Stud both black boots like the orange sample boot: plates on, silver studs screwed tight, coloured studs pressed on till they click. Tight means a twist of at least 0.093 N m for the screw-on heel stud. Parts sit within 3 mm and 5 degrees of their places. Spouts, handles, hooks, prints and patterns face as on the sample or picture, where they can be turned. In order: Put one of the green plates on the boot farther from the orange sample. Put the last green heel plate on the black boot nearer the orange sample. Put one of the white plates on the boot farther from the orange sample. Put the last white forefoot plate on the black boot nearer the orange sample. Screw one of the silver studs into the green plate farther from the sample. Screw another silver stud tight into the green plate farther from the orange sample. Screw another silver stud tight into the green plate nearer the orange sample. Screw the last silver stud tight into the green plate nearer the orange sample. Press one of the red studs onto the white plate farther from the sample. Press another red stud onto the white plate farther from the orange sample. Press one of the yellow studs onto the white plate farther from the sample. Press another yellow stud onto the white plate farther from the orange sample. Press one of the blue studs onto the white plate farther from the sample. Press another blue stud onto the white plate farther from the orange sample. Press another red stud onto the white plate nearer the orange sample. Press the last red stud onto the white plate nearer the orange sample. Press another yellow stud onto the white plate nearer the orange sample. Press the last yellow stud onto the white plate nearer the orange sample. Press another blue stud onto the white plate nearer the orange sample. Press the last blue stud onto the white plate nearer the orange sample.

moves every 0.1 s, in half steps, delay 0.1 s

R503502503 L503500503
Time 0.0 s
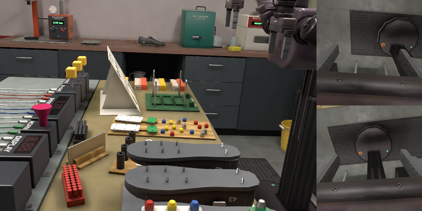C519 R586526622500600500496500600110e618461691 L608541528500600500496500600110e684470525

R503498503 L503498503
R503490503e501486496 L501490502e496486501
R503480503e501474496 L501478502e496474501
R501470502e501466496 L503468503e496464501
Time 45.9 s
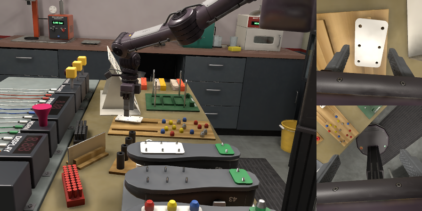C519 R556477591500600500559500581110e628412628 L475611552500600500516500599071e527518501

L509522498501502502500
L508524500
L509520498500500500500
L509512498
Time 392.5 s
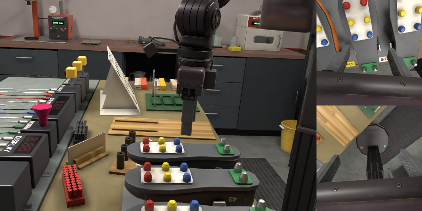C519 R556478591500600500559500581110e628412628 L518562399500600500520500598076e554437450

hold
hold
hold
hold
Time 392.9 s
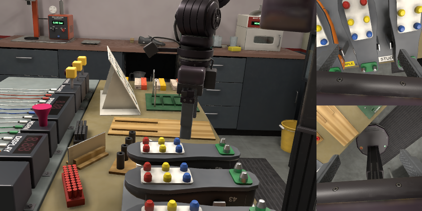C519 R557478591500600500559500581110e628412628 L518562399500600500520500598110e554437450

hold
hold
hold
hold
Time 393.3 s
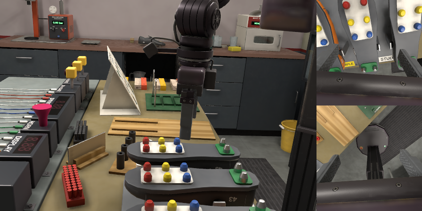C519 R556478591500600500559500581110e628412628 L518562399500600500520500598110e554437450

hold
hold
hold
hold
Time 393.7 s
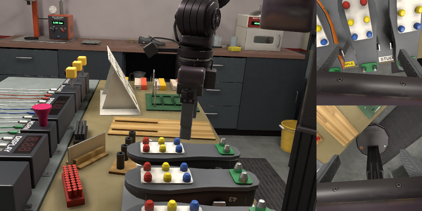C519 R557478591500600500559500581110e628412628 L518562399500600500520500598110e554437450

done
